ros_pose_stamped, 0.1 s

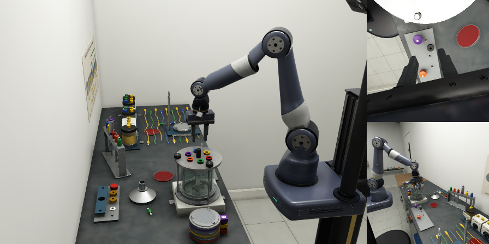R 415 -192 1060, 1 0 -100, 100 7 1, 40. Base. Camera 674 1135 1713, -13 -91 -39, -99 14 0
pose: {position: {x: 0.4155, y: -0.1924, z: 1.0596}, orientation: {x: 0.684, y: 0.730, z: 0.002, w: 0.005}}
gripper: {position: 0.0400}
base: {forward: 0.0000, left: 0.0000, turn_left: 0.000}

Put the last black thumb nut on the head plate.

pose: {position: {x: 0.4153, y: -0.2270, z: 1.0212}, orientation: {x: 0.607, y: 0.795, z: 0.002, w: 0.004}}
base: {forward: 0.0000, left: 0.0001, turn_left: 0.000}
